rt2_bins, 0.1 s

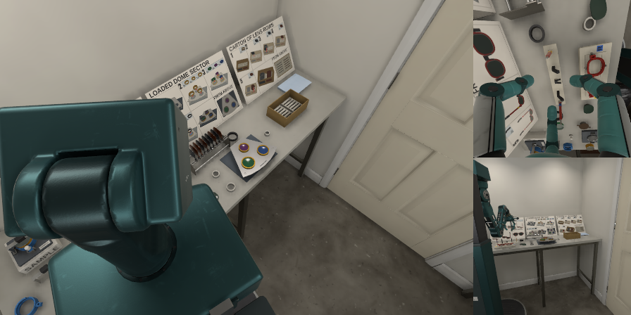R 443 -52 163, 6 2 -100, -90 42 -4, 68, tips 0 -43 152, 36 21 152, -36 21 152. Base. Camera -91 -41 965, 48 -30 -82, -51 -86 2

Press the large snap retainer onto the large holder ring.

0 125 147 128 128 127 141 136 128 128 128 128 128 128 128 128 128 128 128 128
